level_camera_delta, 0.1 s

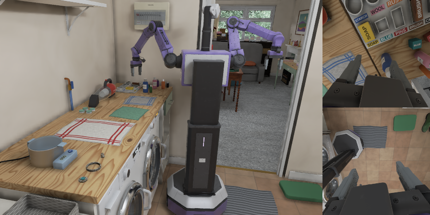R 835 299 1777, 0 100 0, 100 0 -1, 94. L -217 432 2117, 0 100 1, 72 0 70, 71. Base. Camera 1509, 0 33 94, 100 -1 0

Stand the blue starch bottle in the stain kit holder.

R500500500 L521495500499522500500 B500500500
